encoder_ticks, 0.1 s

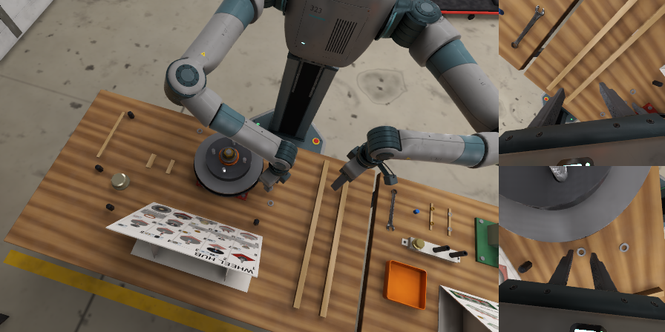R joints 88 17 -111 101 -97 69 23, 548 -24 42, 0 0 -100, -89 46 0, 39. L joints 87 45 -90 122 87 -90 131, 506 200 178, 0 0 -100, 80 -60 0, 80. Torso joints 802. Base. Camera 932 -59 1044, -39 -6 -92, -29 95 6
3046,2239,781,3194,948,2831,2313,39,3042,2561,1028,3441,3042,1027,3535,80,802,0,0,2048

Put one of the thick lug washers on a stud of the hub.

3027,2232,764,3176,930,2811,2311,39,3042,2561,1028,3441,3042,1028,3535,80,802,0,0,2048
